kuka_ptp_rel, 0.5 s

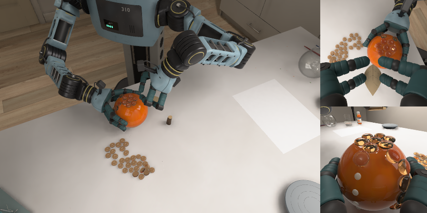R joints 48 10 -52 87 -85 50 -139, 463 182 51, -4 97 -25, 100 5 0, 112, tips 19 -68 130, 19 67 130, -19 66 130, -19 -67 130. L joints 69 68 -41 107 -73 89 -114, 476 241 149, 25 -51 -82, -90 -44 0, 12, tips 18 14 107, 19 -14 106, -19 -20 109, -19 18 109. Torso joints 470. Camera 911 440 719, -59 -20 -79, -32 95 0

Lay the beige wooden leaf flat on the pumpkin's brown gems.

R: PTP_REL {A1 0.02, A2 -0.02, A3 -0.05, A4 0.03, A5 -0.07, A6 -0.04, A7 0.08}
R: GRIP(103.6)
R: SET_index({index_x 0.0, index_y 1.4, index_z -0.5})
R: SET_ring({ring_x 0.0, ring_y 1.0, ring_z -0.3})
L: PTP_REL {A1 2.78, A2 -12.48, A3 -2.75, A4 -4.15, A5 0.46, A6 4.66, A7 -7.22}
